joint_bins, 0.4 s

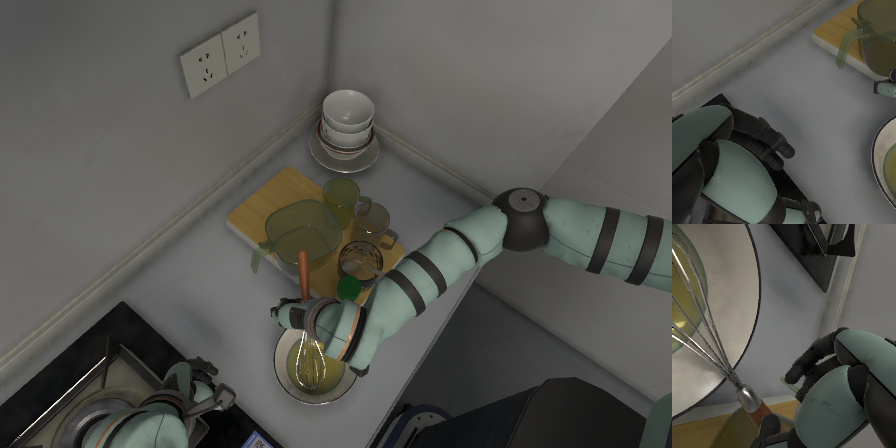R joints 76 14 -79 74 57 -94 55, 550 12 111, 28 -61 -74, 75 62 -22, 20, tips 14 17 91, 14 62 92, 5 37 62. L joints 74 61 -79 82 118 -55 43, 550 204 164, -35 -35 -87, -93 21 29, 40, tips 12 -13 105, 18 -66 105, 3 -65 105. Torso joints 303. Camera 395 221 796, 26 -47 -85, -79 -60 9

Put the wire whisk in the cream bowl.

141 144 140 158 155 98 137 62 128 128 128 128 128 128 128 128 128 129 128 128 129 128 128 129 128 128 128 128 128 128 128 128 128 128 127
